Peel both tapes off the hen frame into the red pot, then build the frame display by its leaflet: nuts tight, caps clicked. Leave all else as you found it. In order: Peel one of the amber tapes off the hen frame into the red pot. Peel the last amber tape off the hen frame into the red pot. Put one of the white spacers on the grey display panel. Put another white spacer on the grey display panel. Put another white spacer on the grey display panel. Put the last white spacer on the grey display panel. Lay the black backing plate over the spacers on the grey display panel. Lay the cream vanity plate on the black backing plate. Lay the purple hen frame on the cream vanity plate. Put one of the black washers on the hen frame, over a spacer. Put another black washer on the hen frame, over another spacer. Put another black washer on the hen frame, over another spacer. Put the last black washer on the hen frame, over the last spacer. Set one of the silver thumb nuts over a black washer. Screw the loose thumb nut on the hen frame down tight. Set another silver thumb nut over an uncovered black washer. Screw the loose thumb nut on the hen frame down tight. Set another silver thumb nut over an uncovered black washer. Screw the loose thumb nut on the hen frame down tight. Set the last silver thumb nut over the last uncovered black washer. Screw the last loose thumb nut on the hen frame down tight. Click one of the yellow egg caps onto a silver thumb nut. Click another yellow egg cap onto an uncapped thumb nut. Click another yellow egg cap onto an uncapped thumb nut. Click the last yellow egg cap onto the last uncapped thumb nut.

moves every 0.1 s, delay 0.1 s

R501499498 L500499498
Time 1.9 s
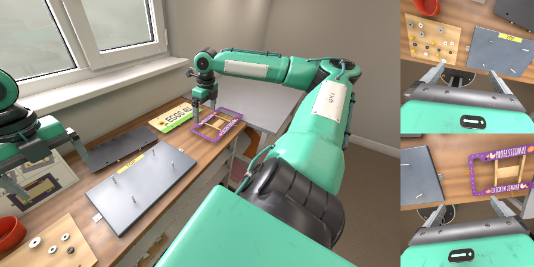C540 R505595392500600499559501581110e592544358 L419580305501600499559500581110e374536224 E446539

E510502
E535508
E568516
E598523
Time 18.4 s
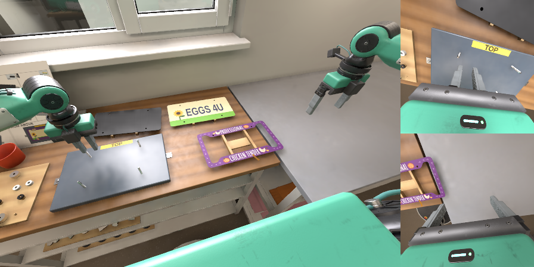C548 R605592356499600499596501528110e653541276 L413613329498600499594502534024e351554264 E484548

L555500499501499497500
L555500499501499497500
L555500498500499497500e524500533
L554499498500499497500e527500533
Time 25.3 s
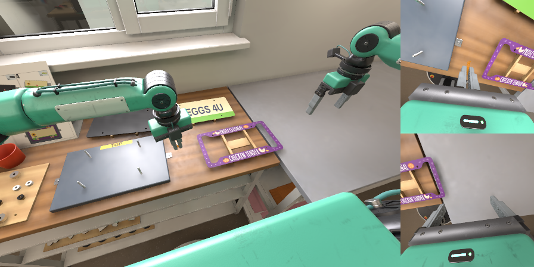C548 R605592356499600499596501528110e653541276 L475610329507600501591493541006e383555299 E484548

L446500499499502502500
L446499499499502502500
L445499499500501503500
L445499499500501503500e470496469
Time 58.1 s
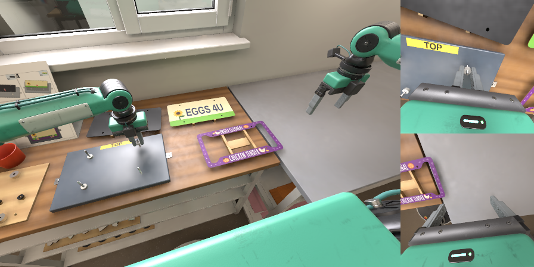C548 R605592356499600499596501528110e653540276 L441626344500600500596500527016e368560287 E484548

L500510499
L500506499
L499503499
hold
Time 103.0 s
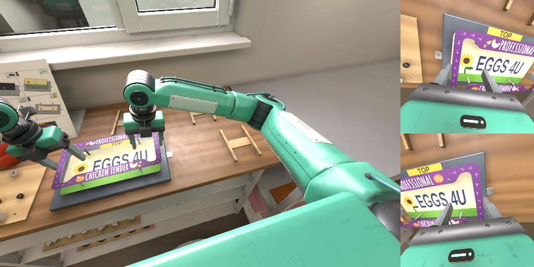C548 R453612332486599496595515529074e550586345 L397613315516599505594484529074e341563233 E484548

R493502496 L501502499
L504500500
hold
hold
R499501496 L507500500501501499500
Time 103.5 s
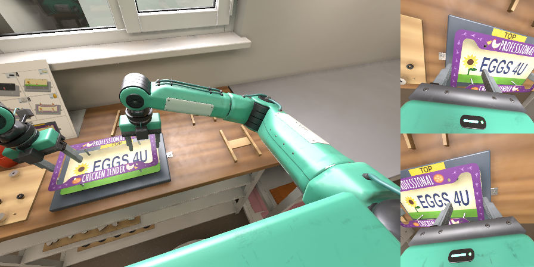C548 R452612331485599496595515529074e549586345 L395614315515599505594484529074e340563232 E484548

R501502494500501502500 L509502499501502499500
R501504494 L508505500
R499506496 L507506500500501498500
R497506497 L506506500
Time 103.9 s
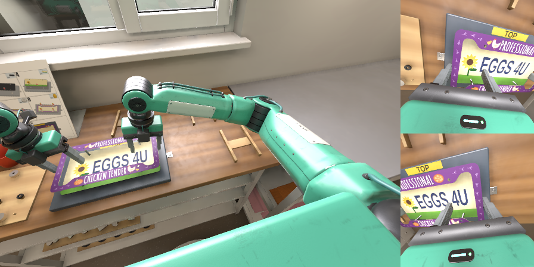C548 R453615330485599496595515528074e550588345 L396616315515599504595484527074e340564233 E484548

R497504498 L505505500
R497502497 L505503500
hold
hold
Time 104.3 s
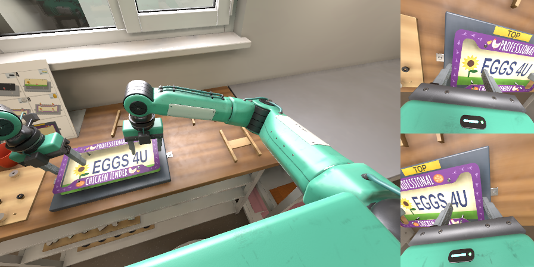C548 R453617330485599496595515527074e550589344 L396618314516599504595484527074e340565232 E484548

hold
R497504498 L506504501
R497509498 L506509501
R498510497 L506510500
R498508497 L506509500
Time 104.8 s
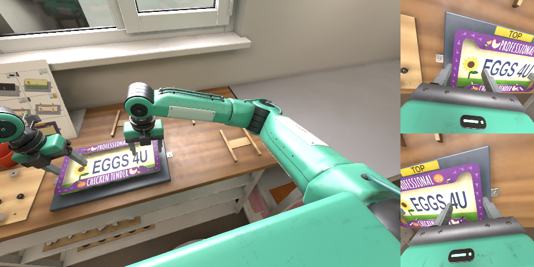C548 R453619330485599496595515527074e551591344 L396621315515599504595484527074e341566233 E484548

R497506497 L505506500
R497503498 L505503501
hold
hold
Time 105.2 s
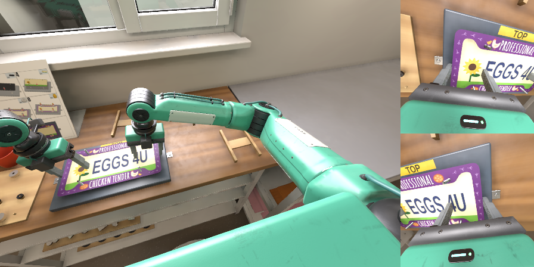C548 R453622330485599496595515528074e551592344 L396624315516599504595484527074e341566233 E484548

hold
R497499497500500502518 L506499500501500499518
hold
hold
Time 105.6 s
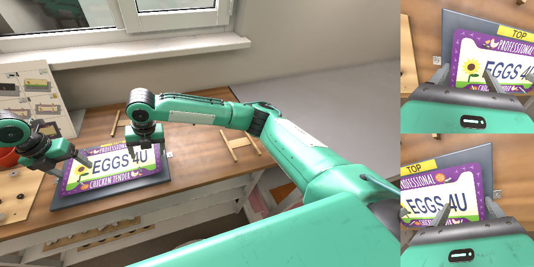C548 R452622330484599496595516527092e550592343 L398624315516599505595483527092e341567233 E484548

hold
R501492499 L501493499
R501479499 L501482499e500492502
R506472501500500500500 L498475498
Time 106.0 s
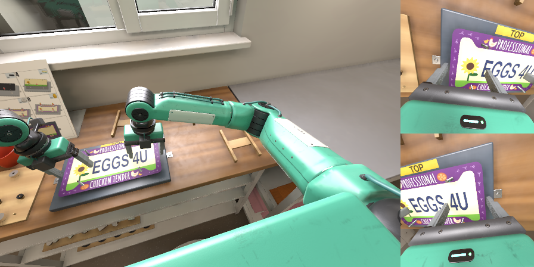C548 R452620330484599496595517527092e551592343 L398622315517599505595483527092e341566233 E484548

R514473503500500499500 L494475495
R527480507500500498500e521478508 L484481490499500502500
R541487511501500497500e538472509 L471491483499500504500
R550492513501500496500 L463497479499500505500
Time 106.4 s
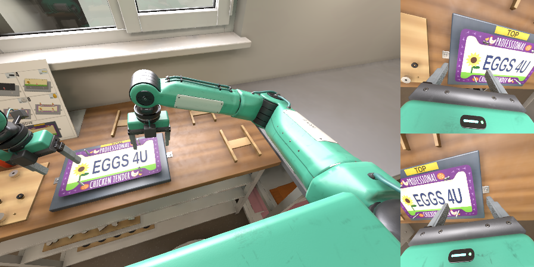C548 R460610332486599497595515528092e555584346 L392613312515599504595485527092e340562229 E484548

R553493514501500495500e546482501 L459499476498500506500
R553493514501500495500e547477499 L458500476498500506500
R552493514501500495500e546484495 L459500477498500506500
R552494514501500495500e544490492 L463505478498500506500
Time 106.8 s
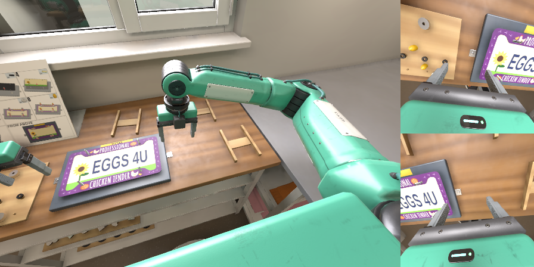C548 R486607340493600499596507528092e581574346 L371613300505600502596495527092e339560211 E484548

R551494514501500496500 L470514482499500505500
R545494512500500496500e538491489 L478519488499500504500
R535495509500500497500e529484491 L489518494
R523497506501500497500e518484495 L498514498
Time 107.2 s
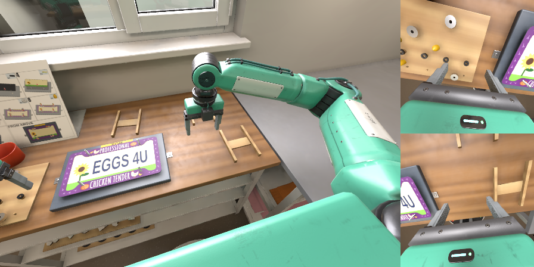C548 R505605345499600500596501528092e597568342 L361620295500600500596500527092e339560205 E484548

R513498503e510492497 L500508499
R507498501 L501503499
hold
hold
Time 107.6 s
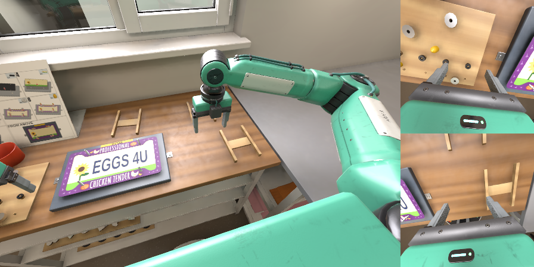C548 R508604346500600501596500528092e600566341 L361623295500600500596500527092e339561205 E484548

hold
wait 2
R502500500
L502499500
R502500500
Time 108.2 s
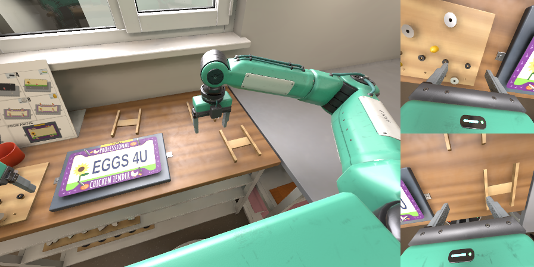C548 R509605346500600501596499528092e600566340 L361623295500600500596500527092e339561205 E484548

hold
L501498500
hold
L501499500500500500460
L501499499500500500460
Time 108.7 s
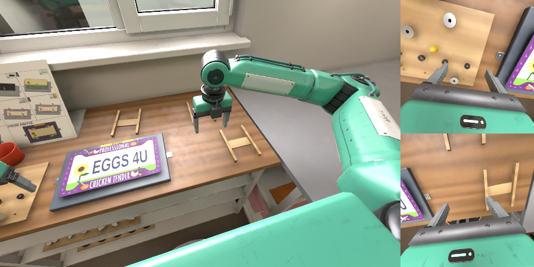C548 R509605346500600501596499528092e601566340 L361623295500600500596500527092e339561205 E484548

L501499499500500500460
L501499499500500500460
L501499499500500500476
hold
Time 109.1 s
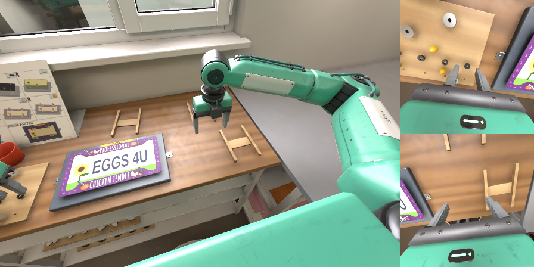C548 R509605346500600501596499528092e601566340 L361623295500600500596500527027e339561205 E484548

L501503500
L501511500
L500514500
L500510500
